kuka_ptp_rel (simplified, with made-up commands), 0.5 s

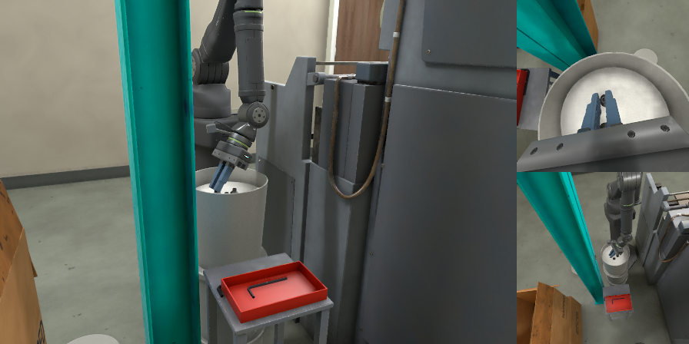R joints -78 51 121 91 -34 166, 213 327 114, 57 0 -82, -1 -100 0, 12. Camera 752 1144 481, -61 -73 -32, -77 64 2

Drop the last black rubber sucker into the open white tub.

PTP_REL {A1 0.07, A2 0.20, A3 0.05, A4 -0.50, A5 0.01, A6 0.48}
GRIP(26.6)
